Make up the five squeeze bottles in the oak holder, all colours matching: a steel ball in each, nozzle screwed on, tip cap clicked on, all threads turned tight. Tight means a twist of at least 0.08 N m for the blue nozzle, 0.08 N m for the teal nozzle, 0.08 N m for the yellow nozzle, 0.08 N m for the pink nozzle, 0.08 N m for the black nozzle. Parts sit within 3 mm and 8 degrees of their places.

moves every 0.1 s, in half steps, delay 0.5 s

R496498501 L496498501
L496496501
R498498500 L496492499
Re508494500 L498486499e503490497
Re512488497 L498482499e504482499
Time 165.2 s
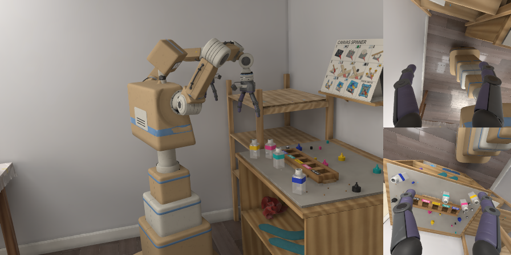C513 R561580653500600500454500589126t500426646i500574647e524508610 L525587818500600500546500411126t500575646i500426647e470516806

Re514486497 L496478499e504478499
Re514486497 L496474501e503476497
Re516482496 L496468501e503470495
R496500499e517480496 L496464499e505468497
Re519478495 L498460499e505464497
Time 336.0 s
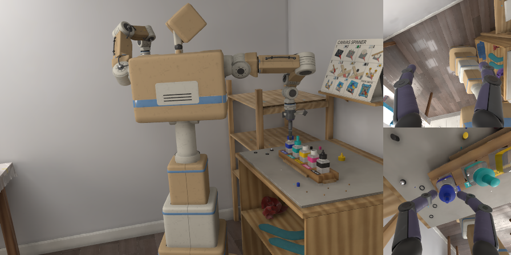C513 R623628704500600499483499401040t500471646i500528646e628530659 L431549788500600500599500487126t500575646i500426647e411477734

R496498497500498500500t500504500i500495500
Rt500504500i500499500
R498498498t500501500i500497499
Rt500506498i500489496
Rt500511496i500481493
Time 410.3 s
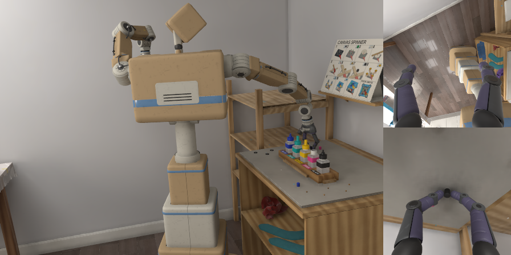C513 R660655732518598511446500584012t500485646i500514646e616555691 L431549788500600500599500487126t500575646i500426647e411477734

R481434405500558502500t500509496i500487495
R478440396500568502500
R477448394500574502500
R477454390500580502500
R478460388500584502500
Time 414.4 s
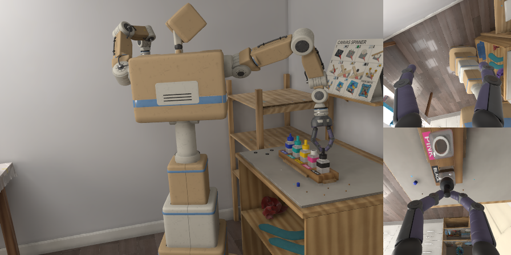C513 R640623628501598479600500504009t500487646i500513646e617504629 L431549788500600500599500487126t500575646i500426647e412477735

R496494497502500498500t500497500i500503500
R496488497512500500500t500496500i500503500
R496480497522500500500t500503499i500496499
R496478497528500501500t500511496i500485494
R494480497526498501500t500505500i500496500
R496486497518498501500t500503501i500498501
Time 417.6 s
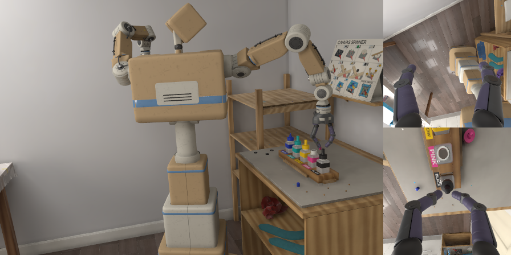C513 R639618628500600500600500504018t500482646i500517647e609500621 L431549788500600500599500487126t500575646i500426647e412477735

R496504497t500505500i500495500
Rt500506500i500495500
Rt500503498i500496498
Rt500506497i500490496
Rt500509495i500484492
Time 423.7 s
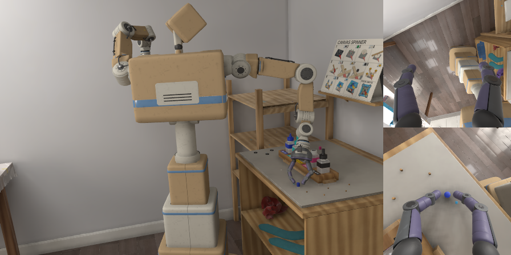C513 R607654612473581448411500546024t500479646i500520647e627540655 L431549788500600500599500487126t500575646i500426647e412477735

R500496500t500502500i500497500
R500484510500502500500t500503498i500494497
R500468522500504500500t500506497i500489495
R504448545500514500500t500505498i500491496
R509438565500526500500t500504499i500493498
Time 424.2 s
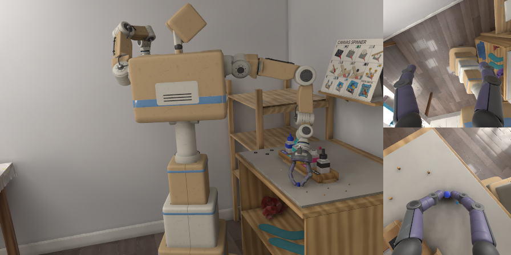C513 R607655612473581448411500546012t500486646i500514647e626543655 L431549788500600500599500487126t500575646i500426647e411477735

R510434581500538500500t500505498i500492497
R512434592500548500500t500506498i500491496
R513440598500552502500t500507497i500489495
R514446600502556502500t500508497i500488495
R516452604500558502500t500509496i500487494
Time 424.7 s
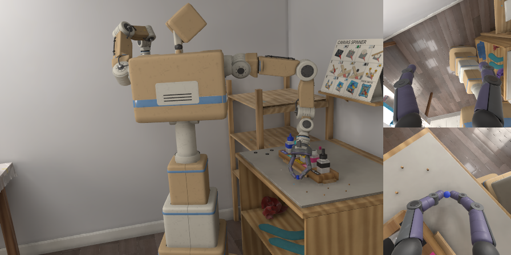C513 R608647620470581450415500552009t500486645i500512646e627536654 L431549788500600500599500487126t500575646i500426647e412477735

R515458606500560502500
R517464607500560502500
R519470609502558500500t500508497
R519474609502556500500
R518474611502556500500
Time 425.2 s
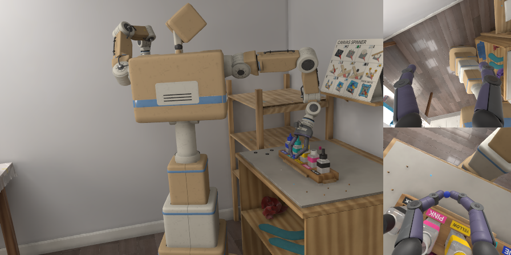C513 R612632645451581468446500584008t500487645i500512646e627525650 L431549788500600500599500487126t500575646i500426647e412477735

R521474609500552500500
R522476604500546500500
R520480591502538500500
R515484574502526500500
R509488550500514500500t500505498i500491496
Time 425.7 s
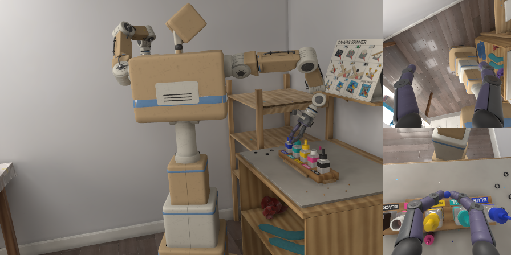C513 R617624675441581497495500600008t500487645i500512646e628525652 L431549788500600500599500487126t500575646i500426647e411477734

R506492532t500503499i500495498
R501496514502502498500
R499498506
hold
hold
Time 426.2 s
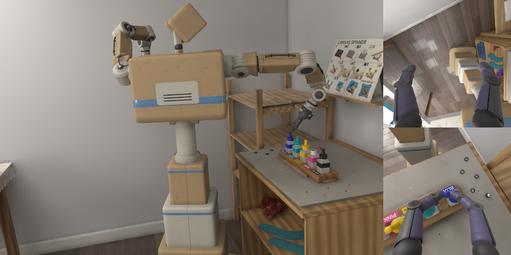C513 R623620700443581517529500596008t500487645i500512646e628528656 L431549788500600500599500487126t500575646i500426647e411477734

hold
hold
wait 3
R494496497
hold
hold
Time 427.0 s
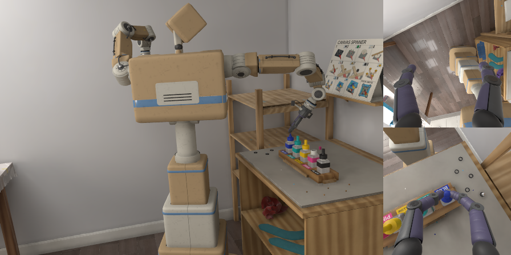C513 R624619704444581518530500595009t500487645i500512646e628530658 L431549788500600500599500487126t500575646i500426647e411477734

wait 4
R498498498
R500500498
hold
R496502497
R496506497
R496510497
R496510497
R496508497
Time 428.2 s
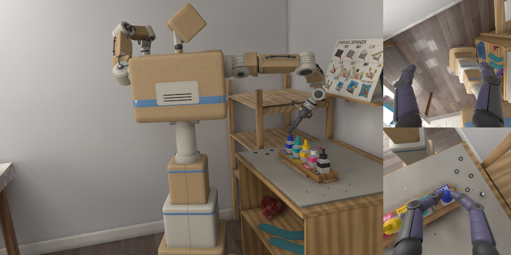C513 R624620704444581518530499595009t500487645i500512646e628530658 L431549788500600500599500487126t500575646i500426647e411477734

R496504497
R496500497500500500500
hold
hold
hold
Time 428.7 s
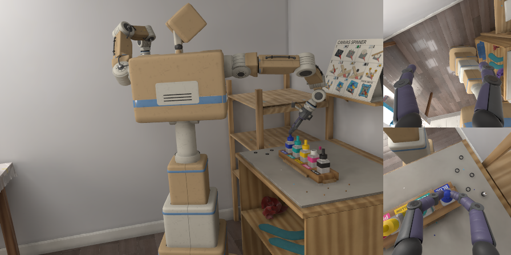C513 R624622704444581518530500595009t500487645i500512646e628531659 L431549788500600500599500487126t500575646i500426647e411477734

hold
R498494500t500502499i500496499
Rt500501500i500499500
R496494497t500498500i500502500
R494494497498500498500t500496500i500504500
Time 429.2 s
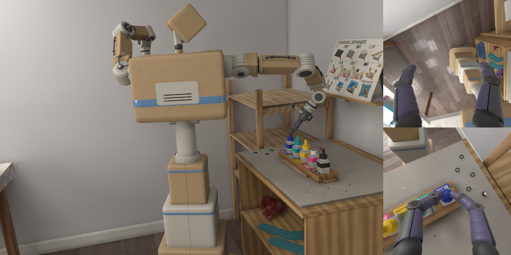C513 R624623703444581518530500595009t500487645i500512646e628532660 L431549788500600500599500487126t500575646i500426647e411477734

R494486497494500487500
R494478499493500474500t500504500i500495500
R492474499492500468500t500504501i500495500
R492476499490500468500i500495500
R494484501490500468500t500504500i500494500
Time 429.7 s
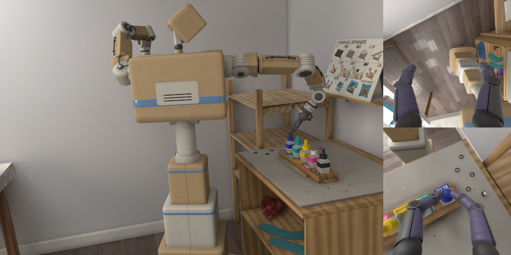C513 R624623704444581518530500595011t500486646i500513647e628532660 L431549788500600500599500487126t500575646i500426647e411477734

R494492501490500468500t500506500i500495500
R494496501490500468500i500495500
R494496499490500468500t500505500i500496500
R492496499490500468500t500507497i500489495
R494496499489500470500t500521488i500469481
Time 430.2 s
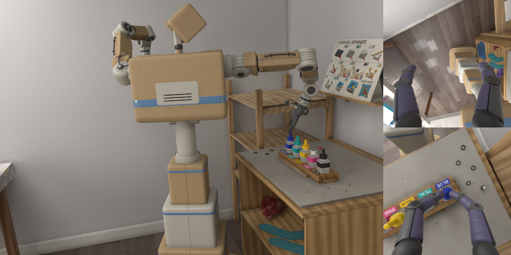C513 R623619704462592512530500595008t500487646i500511647e628525653 L431549788500600500599500487126t500575646i500426647e411477734

R496500499493500480500t500526484i500463474
R498504500t500518490i500472483
R496510497t500511494i500481490
R496512497t500504498i500491496
R497516495t500500499i500497499
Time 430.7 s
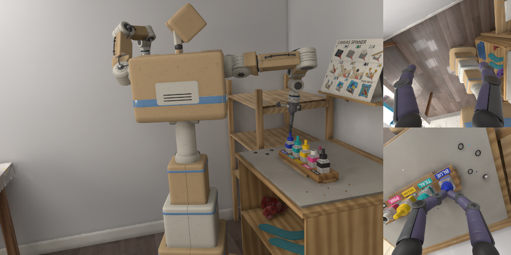C513 R623618704491600503530500595000t500493646i500506647e628525654 L431549788500600500599500487126t500575646i500426647e411477734

R497520495t500507496i500489495
R497522493i500490496
R497524493t500510496i500489496
Rt500511496i500488496
R497520493t500512495i500487495
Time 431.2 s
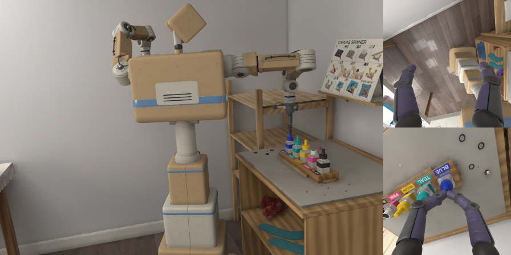C513 R623619704500600500531500595000t500493646i500504645e628527656 L431549788500600500599500487126t500575646i500426647e411477734

R497510493t500513495i500485495
R497500493
R497496493t500508497i500491497
R497494495t500497499i500504500
R497490495t500490500i500513501
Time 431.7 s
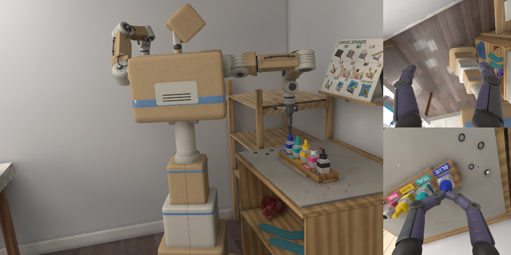C513 R623620704501600501531499595000t500491645i500503643e628527657 L430550788500600500599500487126t500575646i500426647e412477735

R496488497t500490500i500513501
R496490497t500492501
hold
hold
hold
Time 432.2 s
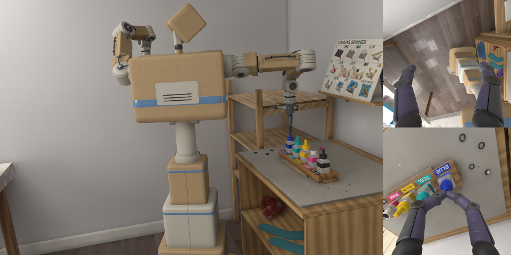C513 R623620704500600500530500595000t500492646i500505645e628527656 L431549788500600500599500487126t500575646i500426647e412477734

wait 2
R496504497
R496514497
R496520497
R498518500t500505500i500495500
R498510500
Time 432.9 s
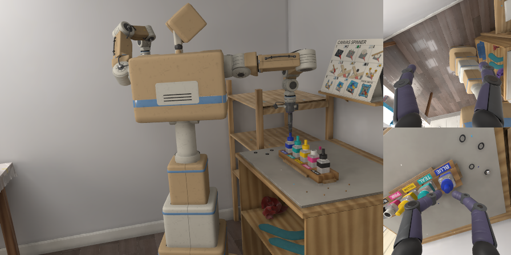C513 R623618704500600500530500595019t500482646i500517646e628526656 L431549788500600500599500487126t500575646i500426647e411477734

R498504498t500505500
Rt500505500i500495500
Rt500502499i500498499
Rt500505498i500492497
Rt500508496i500487494
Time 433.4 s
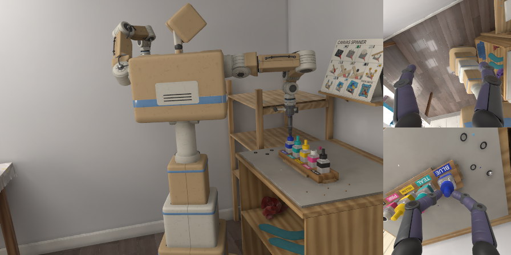C513 R623623704500600500530500595016t500484646i500516646e628527657 L431549788500600500599500487126t500575646i500426647e411477734

R496494499t500509496i500486494
R496490499t500509496i500486494
R498490498
hold
hold
hold
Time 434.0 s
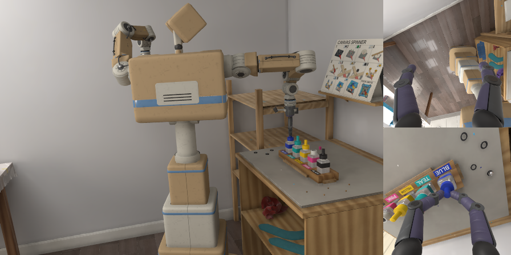C513 R623623704500600500530500595009t500487646i500513646e628528657 L431549788500600500599500487126t500575646i500426647e411477734

hold
hold
R496500497t500507498i500489496
R496504497t500502499i500496499
Rt500499500i500501500
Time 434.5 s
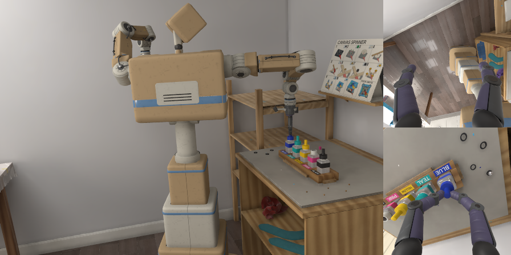C513 R623622704500600500530500595008t500488645i500512646e628527657 L431549788500600500599500487126t500575646i500426647e411477734

Rt500497500i500503500
Rt500495500i500505500
Rt500484500i500516500
R498504500t500486500i500514500
R498510500t500490500i500510500
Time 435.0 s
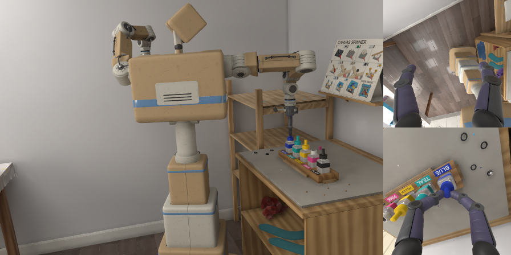C513 R623623704500600500530500595009t500487646i500513646e628528657 L431549788500600500599500487126t500575646i500426647e411477734

R498516498
R496520497
R496520497
R498518498t500505500i500495500
R498512498
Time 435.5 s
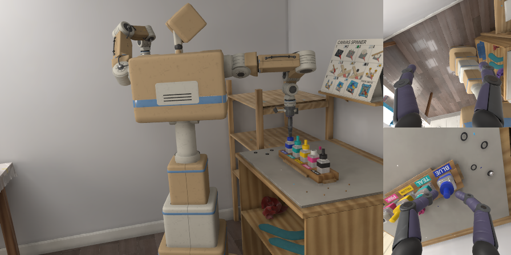C513 R623624704500600500530500595038t500472646i500526646e628528657 L431549788500600500599500487126t500575646i500426647e411477734

R496504497t500505500
Rt500505500i500495500
R498498500500504500500t500505500i500495500
R498498500500522500500t500503499i500495499
R498496500500542500500t500508497i500487496
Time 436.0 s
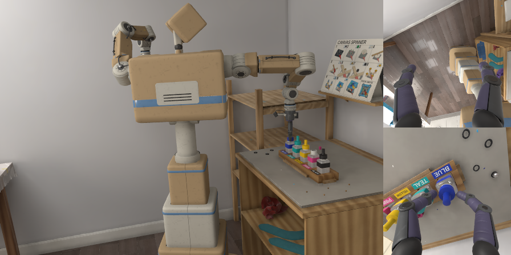C513 R623630704500600500530500595037t500473646i500526646e628530659 L431549788500600500599500487126t500575646i500426647e411477734

R498498498500550498500t500513495i500480492
R498498498500548498500t500514495i500479492
R498496498500530500500t500514495i500478492
R496496497
hold
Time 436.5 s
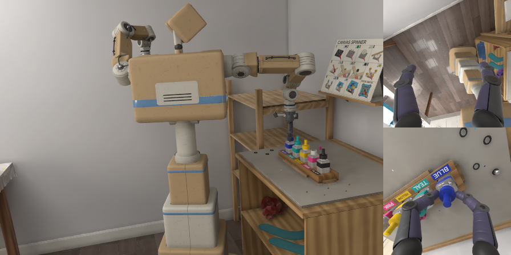C513 R623630704500600500540500592030t500477646i500523647e628531660 L431549788500600500599500487126t500575646i500426647e411477734

hold
hold
R498494498t500507498i500489497
Rt500501500i500499500
R498494498t500498500i500502500
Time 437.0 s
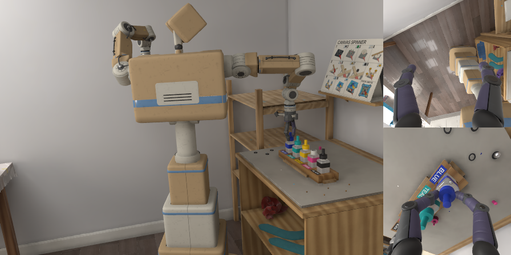C513 R623631704500600500563500578028t500478645i500522646e628531660 L431549788500600500599500487126t500575646i500426647e411477734

R496494499t500496500i500504500
R490492510t500496500i500504500
R481490525
R475494548500494500500t500498500
R475504571500490500500t500505500i500495500
R490520590500486500500t500505500
R507532597500482498500e477548591
R525542596500482498500t500502500i500496499
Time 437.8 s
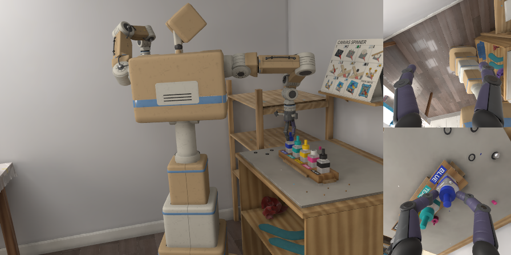C513 R622630705500600500563500577035t500474646i500526647e628531660 L431549788500600500599500487126t500575646i500426647e411477734

R537546588502482498500t500507498i500489497
R537548574502486498500t500501500i500499500
R536544561502490498500i500502501
R527532543t500497501
R516522525
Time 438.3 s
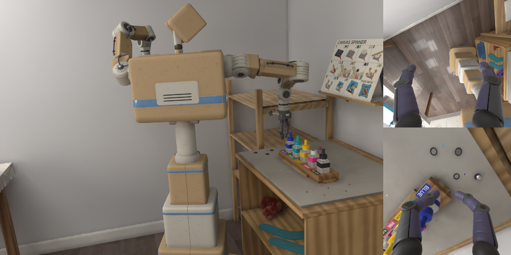C513 R620634724499600499555501583029t500477646i500523647e625542677 L431549788500600500599500487126t500575646i500426647e411477734

R506510509
hold
hold
R498496498500500498500
hold
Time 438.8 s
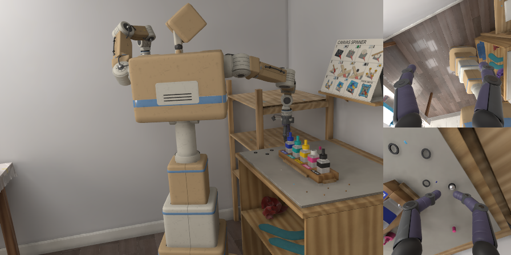C513 R629646743499600500546501589025t500479646i500521646e614550698 L431549788500600500599500487126t500575646i500426647e411477734

hold
R496496497
hold
hold
hold
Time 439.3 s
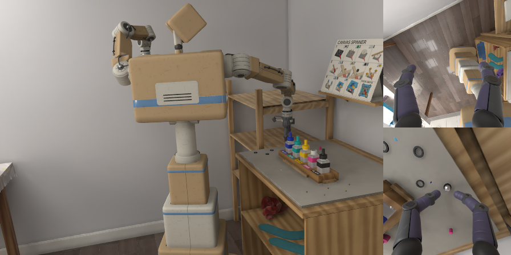C513 R630647745500600500546500589026t500478646i500521647e612551701 L431549788500600500599500487126t500575646i500426647e411477734

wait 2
R497512495
R497528495
R497532495
R496524497t500504500i500495500
R496514497
Rt500505500i500495500
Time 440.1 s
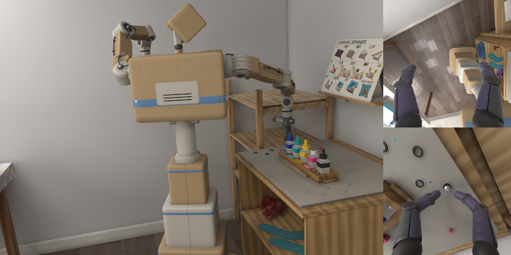C513 R630648745500600500546500589026t500478646i500521647e612551701 L431549788500600500599500487126t500575646i500426647e411477734

Rt500505500i500495500
R495496495t500504500i500495500
Rt500505500i500495500
R495494493t500501500i500498499
R495482481t500504498i500493497
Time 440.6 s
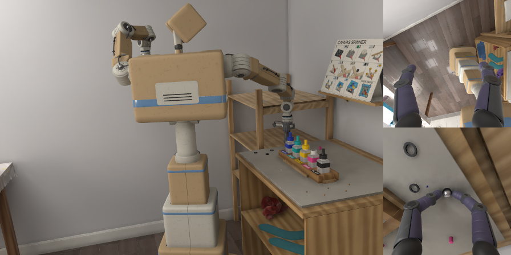C513 R630655745500600500546500589020t500482646i500518647e607556705 L431549788500600500599500487126t500575646i500426647e411477734

R498464467t500506497i500488495
R504442446500498500500t500508496i500487494
R507426426500494500500i500488495
R512420411500488502500t500508497i500488495
R516420403500480502500
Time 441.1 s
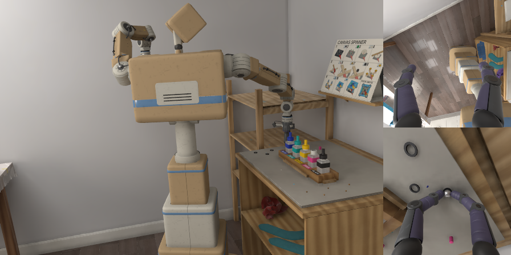C513 R630655744500600500546500589013t500485646i500515647e608556704 L431549788500600500599500487126t500575646i500426647e411477734

R519424398500474502500
R520428392500470502500
R519436387500468502500
R517444383498466502500
R516454379498466502500e492428411
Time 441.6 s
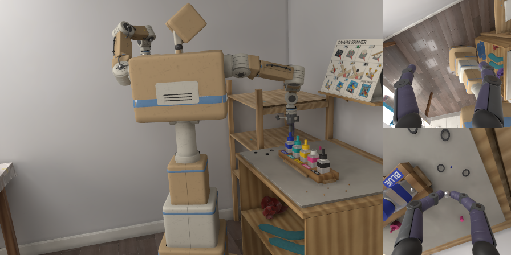C513 R632638727501600500541499591011t500486645i500514646e623546682 L431549788500600500599500487126t500575646i500426647e411477734

R512462376500466502500e480430409
R505476373500468502500e473436416
R501488374500470500500
R495500373500472500500
R488512378500476502500
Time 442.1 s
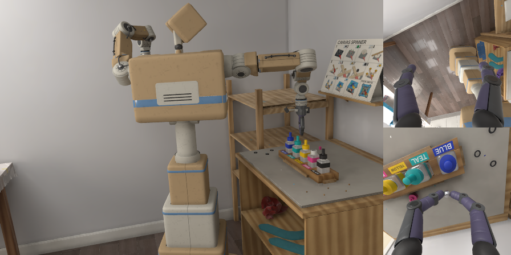C513 R638622699501600500513500599011t500486646i500514646e628526656 L431549788500600500599500487126t500575646i500426647e411477734

R484522389500482500500
R483526403500490500500
R484526430500496500500
R488520457
R493510480e499508494
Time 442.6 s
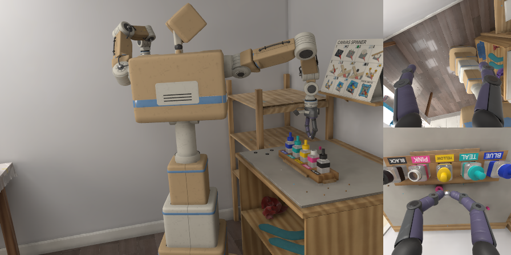C513 R639619665500600500486500599011t500486646i500514646e621509634 L431549788500600500599500487126t500575646i500426647e411477734

Re499508494
hold
R496496497
hold
hold
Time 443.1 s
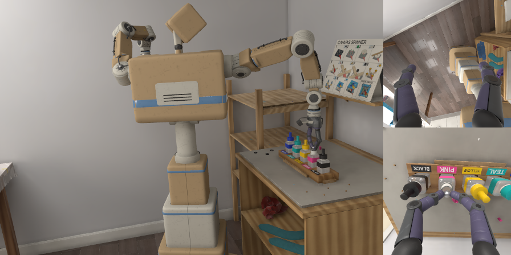C513 R635626646500600500479500598011t500486646i500514646e616506627 L431549788500600500599500487126t500575646i500426647e412477735

hold
hold
R498498500
R500498500
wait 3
R498500502
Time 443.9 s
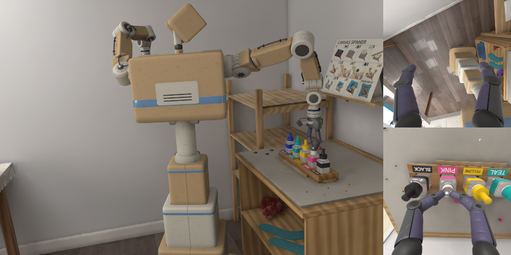C513 R635626646500600500479500598011t500486646i500514646e616507626 L431549788500600500599500487126t500575646i500426647e412477735

R500502502
hold
R498498500
hold
hold
R498496498t500507497i500492497
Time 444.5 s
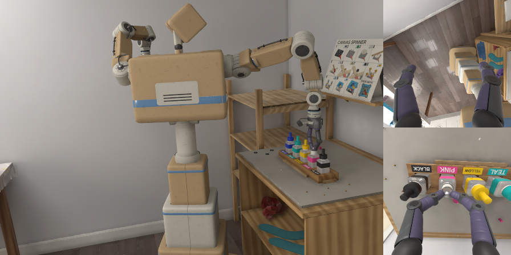C513 R635627647500600500479500598011t500486646i500514646e616507627 L431549788500600500599500487126t500575646i500426647e412477735

R498494498t500502499i500497499
Rt500499500i500501500
R498494500500496500500t500496500i500503500
R499488504500482500500t500496500i500504500
R504484511500464500500
R511486518500442500500t500497500i500503500
R518492524500424500500
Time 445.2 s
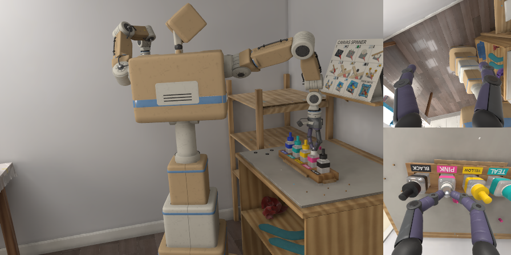C513 R636627647500600500479500598012t500486646i500514646e617508627 L431549788500600500599500487126t500575646i500426647e412477735

R524498525500414500500
R522500524500414498500t500494500i500507500
R521502520500414498500t500489500i500511500
R519504516500412500500
R520506514500410500500
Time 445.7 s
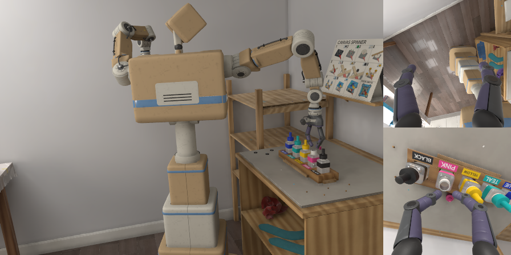C513 R638625650500600500449500586021t500481646i500519646e617506629 L431549788500600500599500487126t500575646i500426647e412477735

R520508514502412500500
R520510514502412500500
R518512511500412498500e511520518
R517516509500412498500
R515518509500414498500
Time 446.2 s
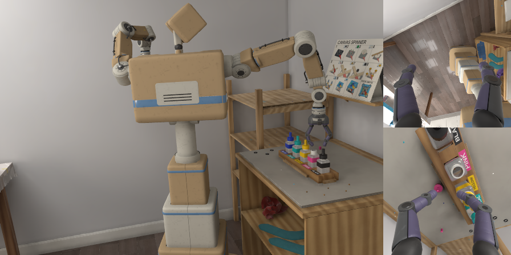C513 R644626656500600500403500522042t500470646i500528646e621507637 L431549788500600500599500487126t500575646i500426647e411477735

R513520506500414498500
R511522506500410500500
R509524504500412500500
R509528504502412498500
R508532501502414498500
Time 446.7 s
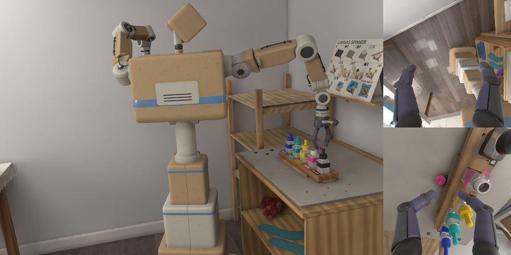C513 R650630660500600500416500446044t500469646i500530646e624511643 L431549788500600500599500487126t500575646i500426647e411477735

R504534501500420498500
R502528500500440498500
R500522500500462500500
R498510500500482500500
hold
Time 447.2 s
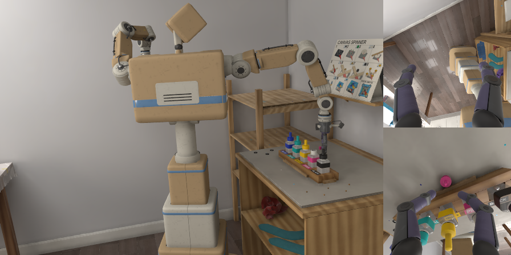C513 R653638662500600500482500402044t500469646i500530646e626517649 L431549788500600500599500487126t500575646i500426647e411477735

hold
hold
hold
R500510498
R500526500
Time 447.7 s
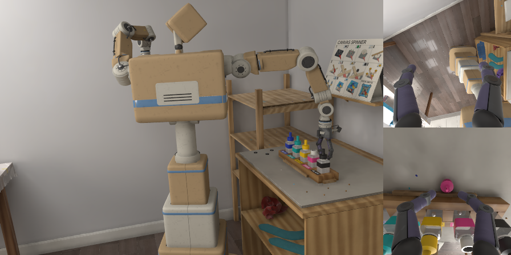C513 R654644662499600500521500402044t500469646i500530646e628524652 L431549788500600500599500487126t500575646i500426647e411477734

R498534500
R498534500
R498528498
R498522498t500504500i500496500
R498512498
R498504498t500504500i500496500
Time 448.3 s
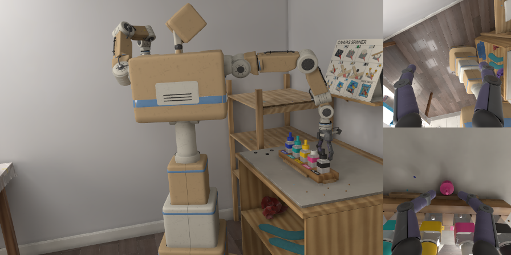C513 R654648662499600500521500402044t500469646i500530646e628526653 L431549788500600500599500487126t500575646i500426647e411477734

Rt500504500i500496500
Rt500504500i500496500
Rt500504500i500496500
R498492500t500504500i500496500
R498474500498498500500t500502499i500496499
